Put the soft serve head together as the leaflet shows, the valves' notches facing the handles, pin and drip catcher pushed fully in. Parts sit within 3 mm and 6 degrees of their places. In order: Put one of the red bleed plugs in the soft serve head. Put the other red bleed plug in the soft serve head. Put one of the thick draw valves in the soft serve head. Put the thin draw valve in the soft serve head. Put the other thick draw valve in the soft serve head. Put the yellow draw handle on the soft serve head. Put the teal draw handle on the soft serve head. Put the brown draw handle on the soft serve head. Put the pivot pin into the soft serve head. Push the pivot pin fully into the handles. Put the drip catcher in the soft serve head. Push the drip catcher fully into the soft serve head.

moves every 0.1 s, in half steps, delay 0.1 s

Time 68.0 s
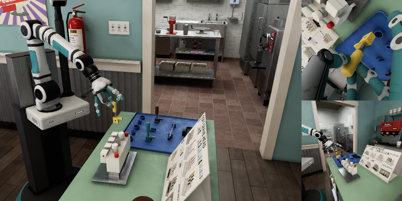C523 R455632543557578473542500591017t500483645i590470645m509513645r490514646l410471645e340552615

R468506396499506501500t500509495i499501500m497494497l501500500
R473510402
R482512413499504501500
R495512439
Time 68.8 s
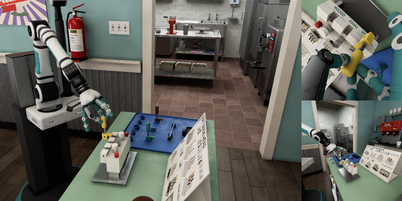C523 R449636512554579471546501589017t500483645i589471645m509513646r490514646l411471645e354551603

hold
hold
hold
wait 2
R504502499503498503500
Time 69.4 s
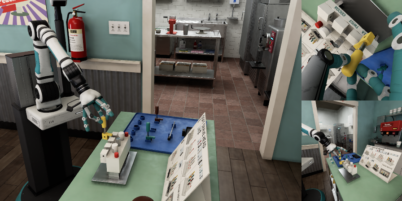C523 R449636512554579471546501589017t500483645i589471645m509513646r490514646l411471645e354551604

R510504499504496504500
R513502496
R511498498
R507498502
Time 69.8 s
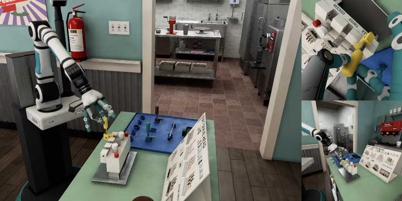C523 R451637511553580473544500590017t500483645i589471645m509513646r490514646l411471645e355551601

R504500504500498500500
R504500502500492500500
R504500496500484500500
R506500492500478500500
